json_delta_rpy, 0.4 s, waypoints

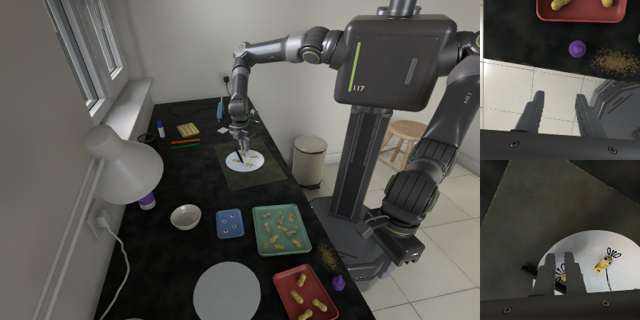R 186 -486 23, -13 3 -99, 26 97 0, 11. L 638 54 103, 6 -3 -100, -76 -65 -2, 39. Camera 1056 -58 632, -73 -38 -57, -43 90 -5

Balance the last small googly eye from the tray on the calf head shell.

{"right": {"position": {"x": 9.3, "y": 10.5, "z": -3.1}, "rotation": {"roll": 1.7, "pitch": 6.5, "yaw": 0.1}}, "left": {"position": {"x": 0.2, "y": -0.2, "z": -0.3}}}
